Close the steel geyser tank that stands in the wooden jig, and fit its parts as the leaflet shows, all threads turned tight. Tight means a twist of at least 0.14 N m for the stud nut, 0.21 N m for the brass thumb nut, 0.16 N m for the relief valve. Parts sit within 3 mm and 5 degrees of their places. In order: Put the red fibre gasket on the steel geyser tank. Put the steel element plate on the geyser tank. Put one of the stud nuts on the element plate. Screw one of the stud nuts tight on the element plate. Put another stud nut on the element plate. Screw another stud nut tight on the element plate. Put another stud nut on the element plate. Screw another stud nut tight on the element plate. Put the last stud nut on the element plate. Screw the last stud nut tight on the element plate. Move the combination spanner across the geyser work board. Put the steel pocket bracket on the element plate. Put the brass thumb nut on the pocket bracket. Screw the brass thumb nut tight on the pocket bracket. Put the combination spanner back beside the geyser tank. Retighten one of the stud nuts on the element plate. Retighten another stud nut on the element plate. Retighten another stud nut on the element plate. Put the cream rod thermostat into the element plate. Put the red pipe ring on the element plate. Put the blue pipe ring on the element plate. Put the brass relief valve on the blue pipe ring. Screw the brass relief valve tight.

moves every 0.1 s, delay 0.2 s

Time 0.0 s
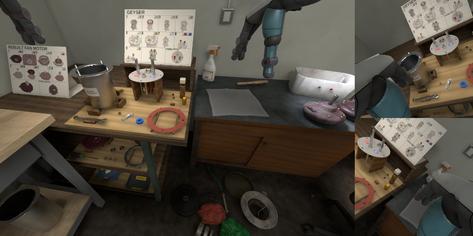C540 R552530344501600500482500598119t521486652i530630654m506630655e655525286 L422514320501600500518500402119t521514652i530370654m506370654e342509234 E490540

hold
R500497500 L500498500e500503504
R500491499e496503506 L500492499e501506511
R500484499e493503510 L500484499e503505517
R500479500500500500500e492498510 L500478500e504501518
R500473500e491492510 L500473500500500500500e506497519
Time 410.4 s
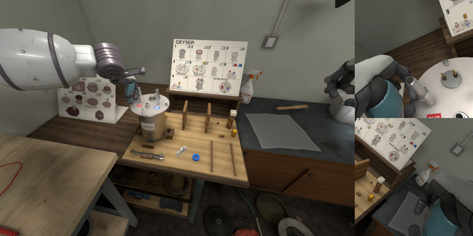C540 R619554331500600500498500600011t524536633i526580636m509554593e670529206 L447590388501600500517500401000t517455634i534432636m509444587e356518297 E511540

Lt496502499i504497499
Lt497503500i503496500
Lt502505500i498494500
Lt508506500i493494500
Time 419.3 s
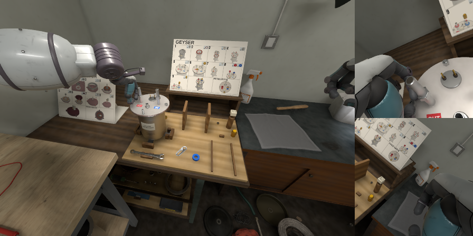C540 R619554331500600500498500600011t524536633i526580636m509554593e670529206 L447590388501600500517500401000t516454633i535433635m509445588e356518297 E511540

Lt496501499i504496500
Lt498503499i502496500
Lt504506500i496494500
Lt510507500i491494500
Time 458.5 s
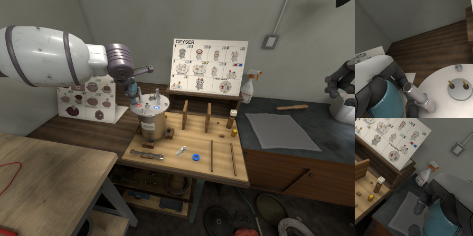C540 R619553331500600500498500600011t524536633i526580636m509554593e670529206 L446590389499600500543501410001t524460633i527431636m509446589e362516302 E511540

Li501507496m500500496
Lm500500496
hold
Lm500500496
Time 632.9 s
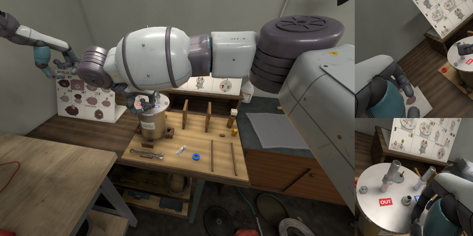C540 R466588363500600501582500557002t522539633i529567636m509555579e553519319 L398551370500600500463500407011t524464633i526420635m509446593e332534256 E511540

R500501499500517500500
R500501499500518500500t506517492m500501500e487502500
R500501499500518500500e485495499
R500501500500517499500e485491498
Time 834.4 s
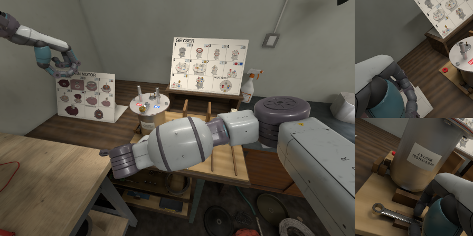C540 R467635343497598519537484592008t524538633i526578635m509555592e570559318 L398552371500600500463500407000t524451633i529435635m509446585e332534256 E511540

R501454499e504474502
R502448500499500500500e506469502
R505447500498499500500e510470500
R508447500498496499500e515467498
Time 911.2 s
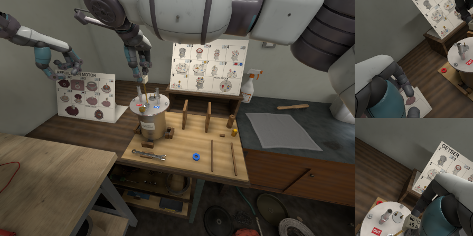C540 R467552375500600500527500596012t522536653i524581654m509556579e570506314 L398552371500600500462500407011t524464634i526420636m509446593e332535256 E511540

hold
hold
hold
hold
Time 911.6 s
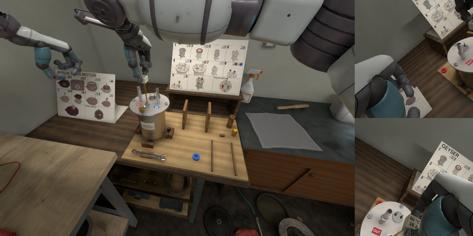C540 R467552375500600499527501596012t522536653i524581654m509556579e570506314 L398552371500600500462500407011t524464634i526420636m509446593e332535256 E511540

hold
R500500500501500500500
R499499500
R499501499
R499503499
R500505500
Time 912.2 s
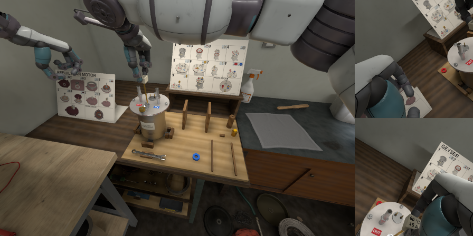C540 R467552375500600500527500596012t522536653i524581654m509556579e570506314 L398552371500600500462500407011t524464634i526420636m509446593e332535256 E511540

R500500500
hold
hold
hold
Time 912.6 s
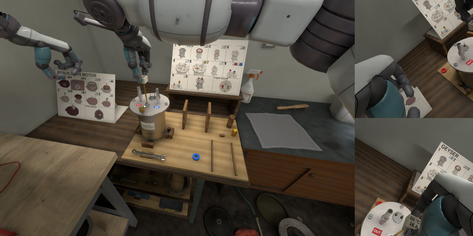C540 R467552375500600500527500596012t522536653i524581654m509556579e570506315 L398552371500600500462500407011t524464634i526420636m509446593e332535256 E511540

R500500500
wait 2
R499500500
hold
R499502500
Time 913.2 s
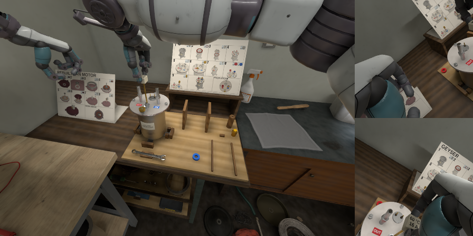C540 R467552375500600500527500596012t522536653i524581654m509556579e570506315 L398552371500600500463500407011t524464634i526420636m509446593e332535256 E511540

R500504500
R500506500
R500500500
hold
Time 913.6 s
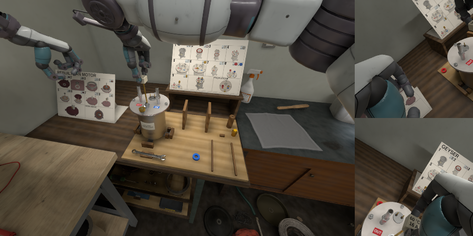C540 R467552375500600501527499596012t522536653i524581654m509556579e570506315 L398552371500600500462500407011t524464634i526420636m509446593e332535256 E511540

hold
hold
R500499500
hold
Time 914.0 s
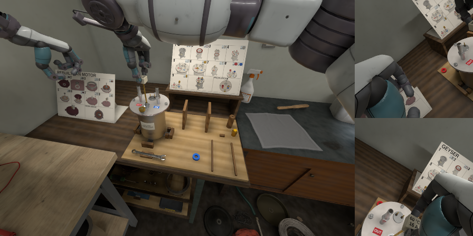C540 R467552374500600500527500596012t522536653i524581654m509556579e570506315 L398552371500600500463500407011t524464634i526420636m509446593e332535256 E511540

hold
R500499502
R500500502
R500502501
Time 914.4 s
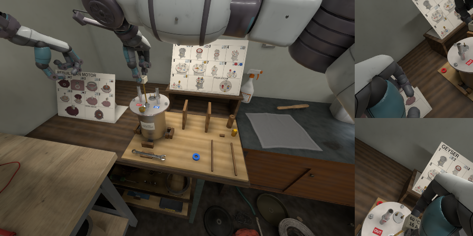C540 R467552375500600500527500596012t522536653i524581654m509556579e570506315 L398552371500600500462500407011t524464634i526420636m509446593e332535256 E511540

R500504500
R500500500
hold
hold
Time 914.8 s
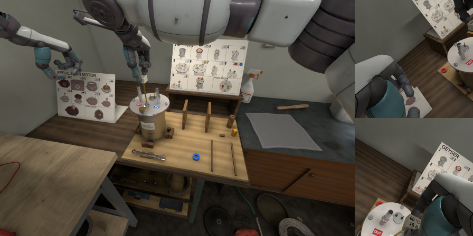C540 R467552375500600500527500596012t522536653i524581654m509556579e570506315 L398552371500600500462500407011t524464634i526420636m509446593e332535256 E511540

hold
hold
hold
hold
R501499500
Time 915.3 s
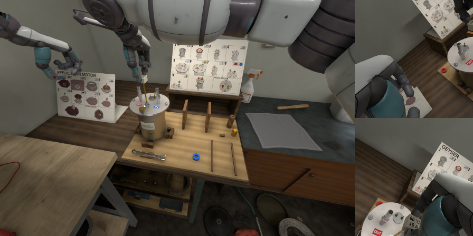C540 R467552375500600500527500596012t522536653i524581654m509556579e570506315 L398552371500600500463500407011t524464634i526420636m509446593e332535256 E511540

R502499499
R502500498
R502502498
R501504499
R500506500
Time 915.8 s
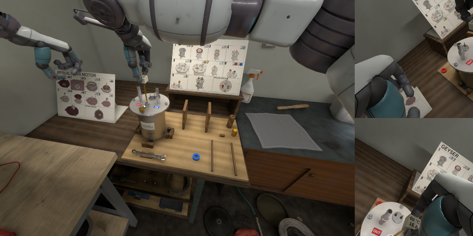C540 R467552375500600500527500596012t522536653i524581654m509556579e571506315 L398552371500600500462500407011t524464634i526420636m509446593e332535256 E511540

R500500500
hold
hold
hold
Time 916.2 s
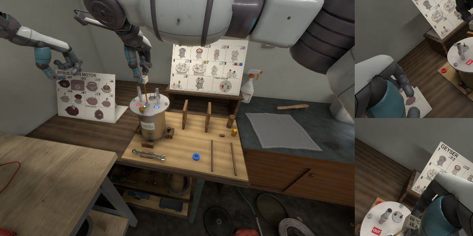C540 R468552374500600500527500596012t522536653i524581654m509556579e571507315 L398552371500600500463500407011t524464634i526420636m509446593e332535256 E511540

R500500500
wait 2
R500500502499500501500
R500499503
R500501502
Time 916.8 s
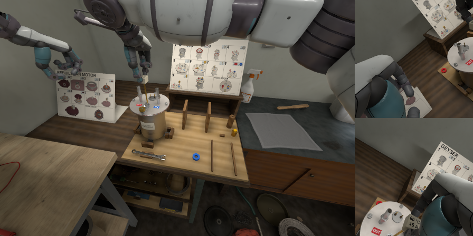C540 R468552374500600500527500596012t522536653i524581654m509556579e571507315 L398552371500600500463500407011t524464634i526420636m509446593e332535256 E511540

R499503501
R500505500
R500500500
hold
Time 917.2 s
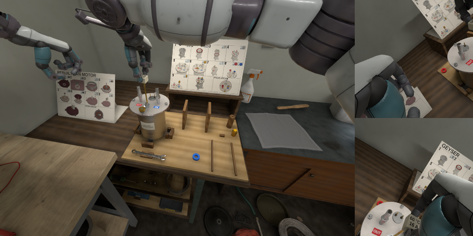C540 R467552375499600499527501596012t522536653i524581654m509556579e571508315 L398552371500600500462500407011t524464634i526420636m509446593e332535256 E511540

hold
hold
hold
hold
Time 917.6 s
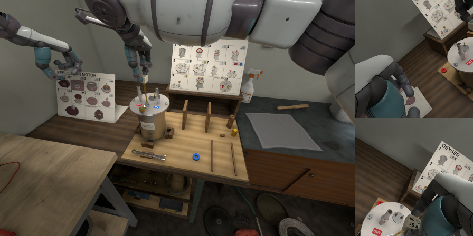C540 R467552375499600499527501596012t522536653i524581654m509556579e571507315 L398552371500600500462500407011t524464634i526420636m509446593e332535256 E511540

R500500500
R498499499501500499500
R498499498
R498501498
R499504499
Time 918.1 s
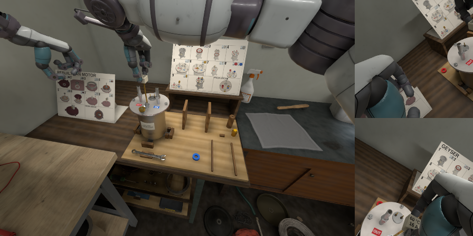C540 R467552375500600500527500596012t522536653i524581654m509556579e570507315 L398552371500600500462500407011t524464634i526420636m509446593e332535256 E511540

R499505499
R500505500
R500505500
R500505500
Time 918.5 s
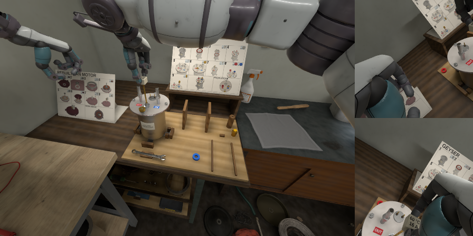C540 R467553374500600500527500596012t522536653i524581654m509556579e570508315 L398552371500600500462500407011t524464634i526420636m509446593e332535256 E511540

hold
hold
hold
R500509500
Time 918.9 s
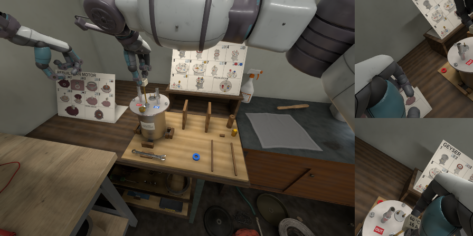C540 R467555374500600500527500596012t522536653i524581654m509556579e570509315 L398552371500600500462500407011t524464634i526420636m509446593e332535256 E511540

R500519500
R500526501e500511503
R500526501e502510502
R500524500
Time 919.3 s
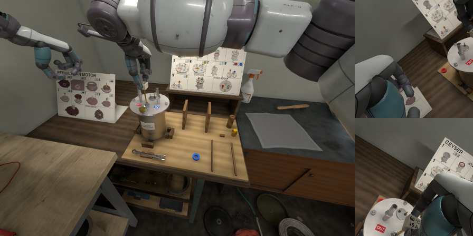C540 R467562374500600500527500596012t522536653i524581654m509556579e571512316 L398552371500600500463500407011t524464634i526420636m509446593e332535256 E511540

R500525500
R500523500500499500500
R500521500
R501513500
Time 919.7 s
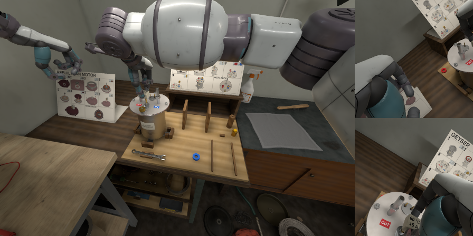C540 R467572374500600500526500597012t522536653i524581654m509556579e571517317 L398552371500600500463500407011t524464634i526420636m509446593e332535256 E511540

hold
hold
hold
R500501500
R500503500
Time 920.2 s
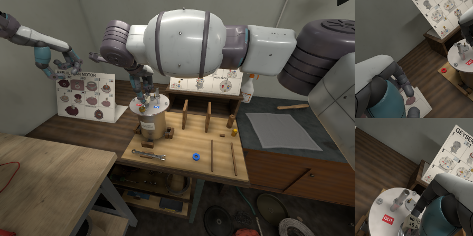C540 R467575374500600500526500597012t522536653i524581654m509556579e572519318 L398552371500600500463500407011t524464634i526420636m509446593e332535256 E511540

R499505500500501500500
R499505500e499499500
R499504500t503511498i501490498
R500502500
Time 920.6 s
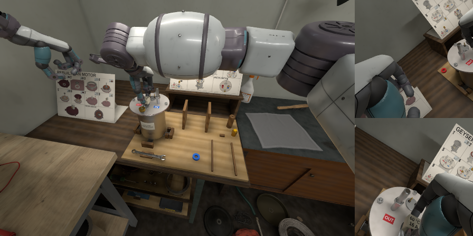C540 R466577374500600500527500596012t522536653i524581654m509556579e571520318 L398552371500600500462500407011t524464634i526420636m509446593e332535256 E511540

hold
hold
hold
R500500501
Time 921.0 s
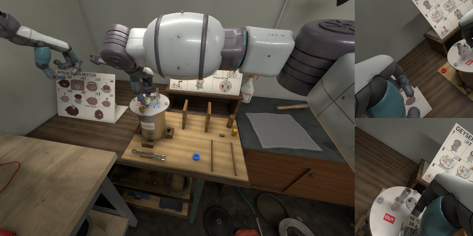C540 R467577374500600500527500596012t523536653i523582655m509556579e571520318 L398552371500600500462500407011t524464634i526420636m509446593e332535256 E511540

hold
Rt500510497i501489497
hold
R500501500t500509498
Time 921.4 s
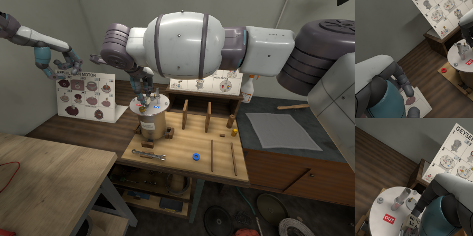C540 R467577375500600500527500596012t524536653i523582655m509556579e571520318 L398552371500600500462500407011t524464634i526420636m509446593e332535256 E511540

Rt501504499i501496499
R500502500t501500500i500501500
Rt501500500
Rt501499500i500501500
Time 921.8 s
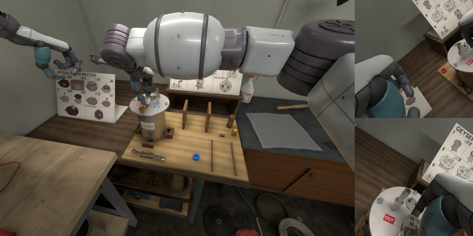C540 R467577375500600500527500596013t523536653i523582655m509556579e571520318 L398552371500600500463500407011t524464634i526420636m509446593e332535256 E511540

Rt500499500
Rt500498500i500502500
Rt500496500i500503500
Rt500497500
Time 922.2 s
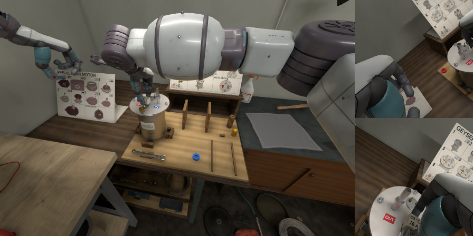C540 R467577375500600500527500596015t524534653i523584655m509556579e571520318 L398552371500600500463500407011t524464634i526420636m509446593e332535256 E511540

Rt499498500m500499506
Rt498499500m500500507
Rt498499500m500500507
Rm500500507
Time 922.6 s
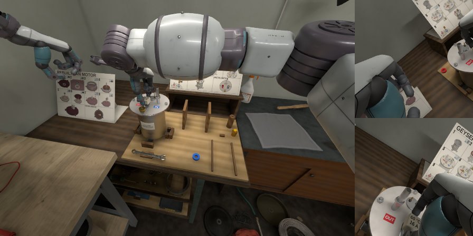C540 R467577375500600500527500596019t523531653i523587655m509555582e571520318 L398552371500600500463500407011t524464634i526420636m509446593e332535256 E511540

Rm500499506
Rm500499504
Rm500500502
Rm500500502
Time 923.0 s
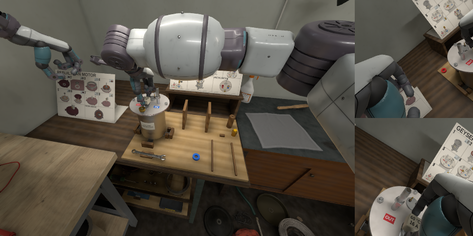C540 R467577375500600500527500596020t522530653i523587655m509554592e571520318 L398552371500600500462500407011t524464634i526420636m509446593e332535256 E511540

hold
Rt500503500i500496500
Rt500504500i500495500
Ri500495500
Rt499503500i500495500
Rt499500500i500499500
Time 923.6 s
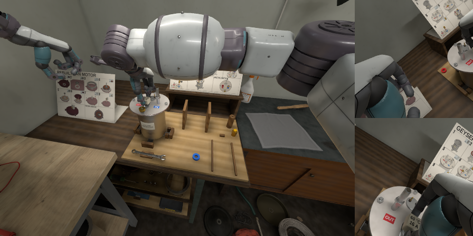C540 R467577375500600500527500596014t522534653i523583655m509554593e571520318 L398552371500600500462500407011t524464634i526420636m509446593e332535256 E511540

Rt500502499i500497499m500500499
Rt501506499i501494498m500500497
Rt501507498i501492498m500499496
Rt501507499m500500496
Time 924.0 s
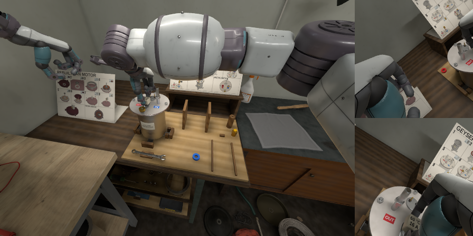C540 R467577375500600500527500596013t521534653i523581655m509554592e571520318 L398552371500600500462500407011t524464634i526420636m509446593e332535256 E511540

Rm500500496
Rt501507499m500500496
Rm500500496
hold
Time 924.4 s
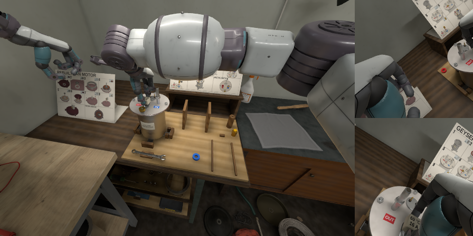C540 R467577375500600500527500596012t522535653i523581654m509554586e571520318 L398552371500600500463500407011t524464634i526420636m509446593e332535256 E511540

R500499500500498500500m500500496
R500499500500496500500
R500500499500494500500m500500497
R500500499500494500500m500501497
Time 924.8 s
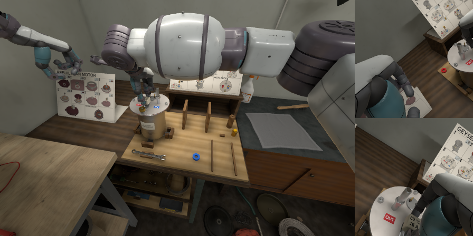C540 R467577375500600500524500597012t522535653i523581655m509554582e572520318 L398552371500600500462500407011t524464634i526420636m509446593e332535256 E511540

R500500500500496500500
hold
hold
Rt501504499i501495499m500501500
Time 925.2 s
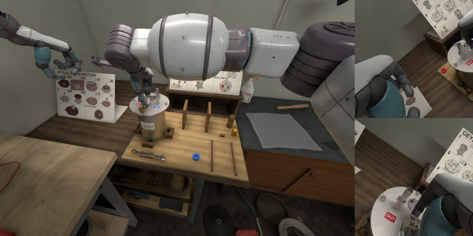C540 R467577374500600500518500598013t522535653i523581655m509555579e573520317 L398552371500600500463500407011t524464634i526420636m509446593e332535256 E511540

Rt500501500i500499500m500501500
Rt500499500i500501500m500499500
Rm500499500
Rt500499500i500501500
Rt500499500
Rt500497500i499503500
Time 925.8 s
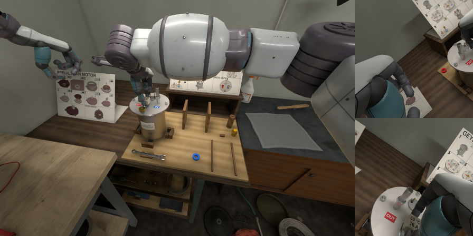C540 R467577374500600500518500598015t521533653i523582655m509555579e573520317 L398552371500600500463500407011t524464634i526420636m509446593e332535256 E511540

hold
Ri500502500m500500504
Rm500500507
Rm500500507
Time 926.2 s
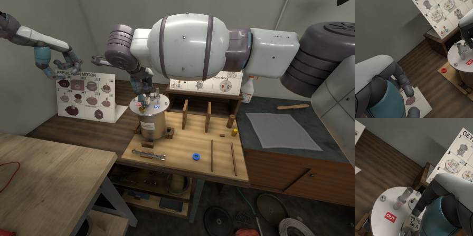C540 R467577374500600500518500598019t521531653i522585655m509555579e573520317 L398552371500600500463500407011t524464634i526420636m509446593e332535256 E511540

Rt500499500m499500508
Rm499500507
Rm500499504
Rm500500502
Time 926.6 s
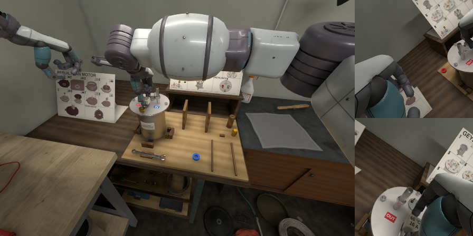C540 R467577374500600500518500598019t521530653i523586655m509554587e573520317 L398552371500600500462500407011t524464634i526420636m509446593e332535256 E511540

hold
Rm500501501
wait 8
R500487500 Lt500503500i499497500
R503475499 Lt500506500i499494500
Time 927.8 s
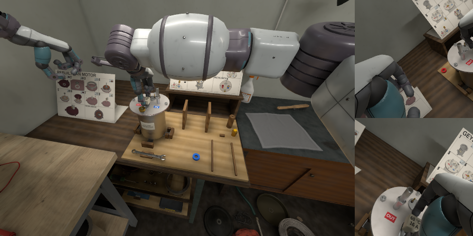C540 R467577374500600500518500598020t521530653i523586655m509554593e573520317 L398552371500600500463500407011t524464634i526420636m509446593e332535256 E511540

R515468495500499500500 Lt500509501i499491500
R530472490e532485489 Lt500508501
R544479487500498500500e545489485 Lt500504499
R551488486e549495483 L503501501
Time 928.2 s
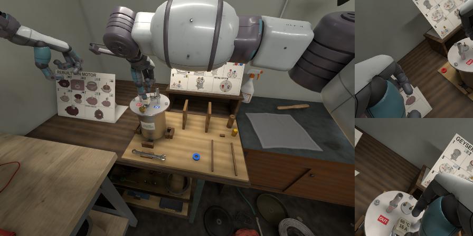C540 R473566373500600500517500598020t521530653i523586655m509554593e580515315 L398552371501600500463500407024t524473634i525411636m509446593e332535256 E511540

R553493485499498500500e553500480 L508508508500502500500
R553494485499498500500e552499477 L513519516500505500500
R553495485499498500500e552500474 L519529523500508500500
R553494486499498500500e550501472 L524533527500509500500
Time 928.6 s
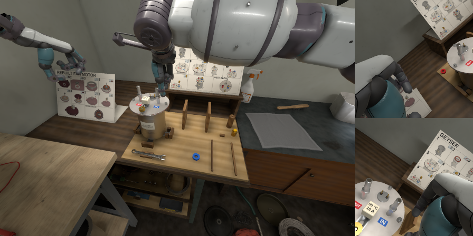C540 R494561366500600501514499599020t521530653i523586655m509554593e602514307 L401555374500600500459500409026t524474633i525410636m509446593e332534259 E511540

R553494485499498500500e548503470 L527536529500510500500
R554495485499498500500e547504467 L528537530501510500500
R553494485e545504465 L527538531501510500500
R552493485499498500500e543505463 L527538531501510500500
